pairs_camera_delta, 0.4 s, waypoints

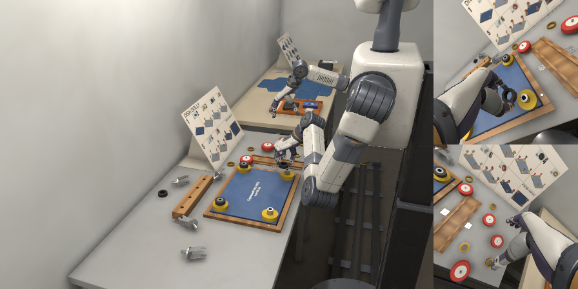R 327 -146 1770, 27 90 34, -89 10 44, 96, tips 15 -12 123, 21 106 124, 4 106 125, -13 107 122, -28 104 102. L 273 75 1521, 4 90 44, 94 12 -33, 20, tips 15 -22 124, 15 -68 125, 7 -45 63, -10 -42 56, -22 -42 51. Base. Camera 847, -4 -90 -44

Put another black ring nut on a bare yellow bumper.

R: position x=+0 y=+0 z=+0 | L: position x=+15 y=+7 z=+18 grip=-15 thumb thumb_x=+1 thumb_y=-19 thumb_z=-5 index index_x=+3 index_y=+18 index_z=-5 middle middle_x=+0 middle_y=+0 middle_z=+0 ring ring_x=+0 ring_y=+0 ring_z=+0 little little_x=+1 little_y=+1 little_z=+1 | base forward=+0 left=+0 turn_left=+0.0
